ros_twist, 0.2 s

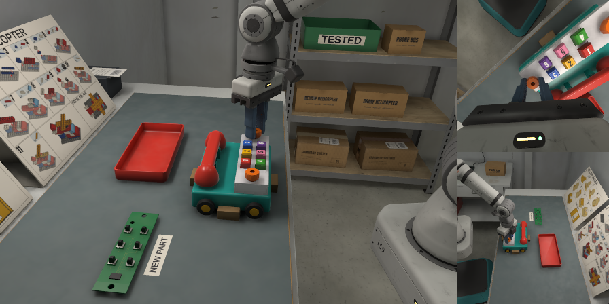R 412 -218 101, -1 0 -100, 71 70 0, 24. Camera 547 510 464, -9 -86 -49, -100 10 2

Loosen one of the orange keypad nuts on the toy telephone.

twist: {linear: {x: 0.000, y: 0.000, z: 0.000}, angular: {x: 0.00, y: 0.00, z: 0.01}}
gripper: {position: 0.040}
